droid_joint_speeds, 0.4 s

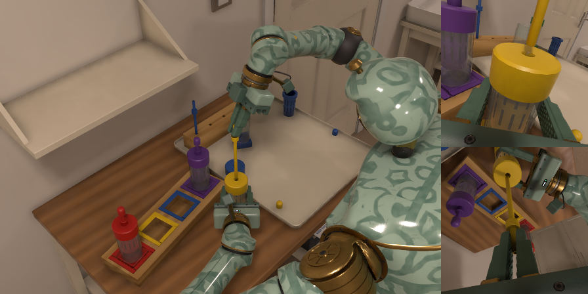R joints 111 23 -71 103 -114 103 163, 470 7 300, 16 39 -91, -92 38 0, 7. L joints 66 44 -94 121 -31 -33 -74, 475 0 84, 60 -79 -13, -80 -60 0, 54. Torso joints 264. Base. Camera -66 707 1017, 48 -58 -66, -79 -61 -4

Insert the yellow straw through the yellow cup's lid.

[-0.07, 0.02, -0.02, 0.06, -0.04, -0.05, 0.04, 1.00, 0.00, 0.00, 0.00, 0.00, 0.00, 0.00, 0.00, 0.60, 0.000, 0.000, 0.000, 0.000]
